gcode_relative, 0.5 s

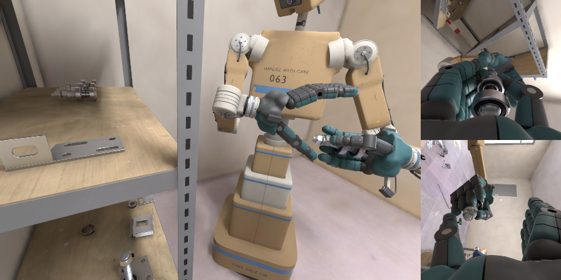R 467 77 504, -9 99 -11, -2 11 99, 156, tips 0 -97 180, 43 93 183, 14 93 183, -14 93 183, -43 93 183. L 451 123 448, 11 -99 9, 81 14 57, 17, tips 0 25 177, 43 -18 184, 14 -18 184, -14 -18 184, -43 -18 184. Camera 1021 -76 648, -88 -25 -40, -30 95 7

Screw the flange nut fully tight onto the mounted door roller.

T1 G91 G1 X-1.2 Y-4.5 Z-8.5 A0.0 B0.0 C0.0 S146.0
T1 M100 (thumb) 0.0 10.8 -0.2
T1 M100 (index) 0.0 -11.5 0.1
T1 M100 (middle) 0.0 -11.5 0.1
T1 M100 (ring) 0.0 -11.5 0.1
T1 M100 (little) 0.0 -11.5 0.1
T2 G91 G1 X0.0 Y-0.1 Z0.0 A0.0 B0.0 C0.0 S2.0
